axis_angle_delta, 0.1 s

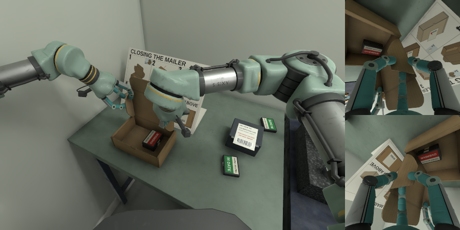R 517 -3 182, 55 -4 -84, 3 100 -2, 27, tips 0 -22 147, 18 12 146, -19 10 147. L 610 173 181, 33 -44 -83, 81 58 2, 29, tips 0 22 147, 21 -13 147, -19 -11 147. Base. Camera 111 0 571, 72 -2 -69, -2 -100 0

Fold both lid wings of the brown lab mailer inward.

right position: -0.7 -2.1 2.9; rotation: 0.44 0.89 0.15 3.4; gripper: 4.3; thumb: 0.0 -0.9 0.0; index: 0.9 0.9 0.0; middle: -0.8 0.6 0.0
left position: -0.7 -0.4 4.4; rotation: 0.83 0.55 -0.09 5.4; gripper: 1.9; thumb: 0.0 -0.4 0.0; index: -0.5 0.4 0.0; middle: 0.5 0.3 0.0
base: 0.0 0.0 0.0
